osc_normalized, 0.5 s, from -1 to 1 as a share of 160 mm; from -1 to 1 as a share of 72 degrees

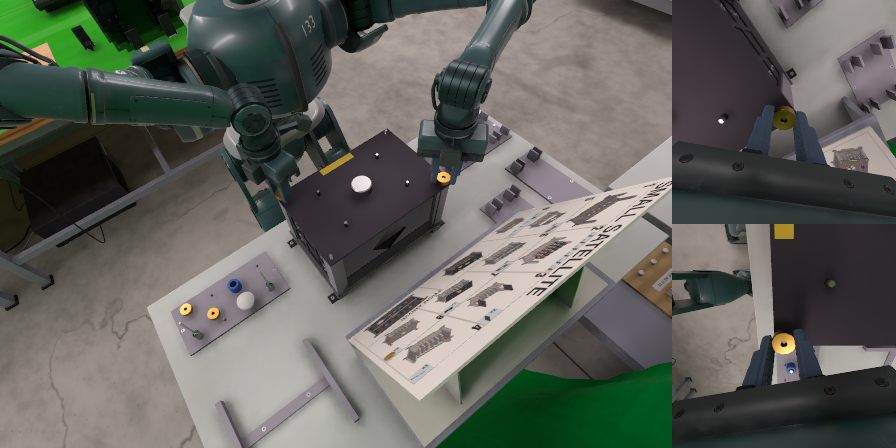R 270 -143 193, 0 0 -100, 98 22 0, 24. L 447 127 193, 0 0 -100, 74 67 0, 24. Base. Camera 731 -255 763, -49 23 -84, 57 81 -11

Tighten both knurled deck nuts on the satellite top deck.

[0.000, 0.000, 0.000, 0.000, 0.000, 0.002, 0.29, 0.000, 0.000, 0.000, 0.000, 0.000, 0.000, 0.29, 0.000, 0.000, 0.000]
